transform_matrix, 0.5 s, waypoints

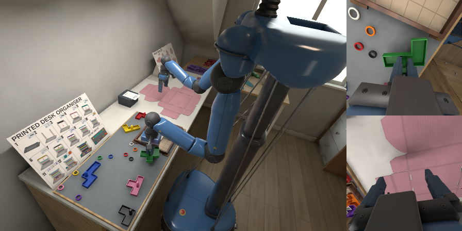R 551 -351 139, 0 0 -100, 0 -100 0, 94. L 344 228 91, 1 0 -100, -98 -20 -1, 13. Base. Camera 51 830 869, 24 -75 -61, -91 -39 12
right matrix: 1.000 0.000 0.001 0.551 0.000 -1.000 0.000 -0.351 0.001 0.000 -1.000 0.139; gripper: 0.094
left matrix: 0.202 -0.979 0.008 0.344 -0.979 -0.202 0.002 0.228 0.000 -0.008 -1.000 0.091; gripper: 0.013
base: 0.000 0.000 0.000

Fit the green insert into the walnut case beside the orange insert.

left matrix: 0.727 -0.686 -0.005 0.365 -0.686 -0.727 -0.002 0.182 -0.002 0.005 -1.000 0.103; gripper: 0.000
